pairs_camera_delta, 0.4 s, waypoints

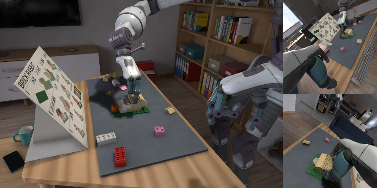R -37 6 830, 0 89 45, 26 44 -86, 36, tips 22 19 153, 22 96 154, 9 55 79. L 233 70 496, -1 89 46, 97 11 -20, 49, tips 21 -11 153, 21 -105 155, 9 -54 93. Camera 471, 1 -88 -47

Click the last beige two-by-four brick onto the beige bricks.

R: position x=+0 y=+10 z=+5 rotation rx=+0.1 ry=+0.1 rz=+0.1 grip=-15 thumb thumb_x=+3 thumb_y=+31 thumb_z=-7 index index_x=+4 index_y=-31 index_z=-7 middle middle_x=+0 middle_y=+0 middle_z=+0 | L: position x=+0 y=+0 z=+0 grip=-1 thumb thumb_x=+0 thumb_y=+0 thumb_z=+0 index index_x=+0 index_y=+0 index_z=+0 middle middle_x=+0 middle_y=+0 middle_z=+0
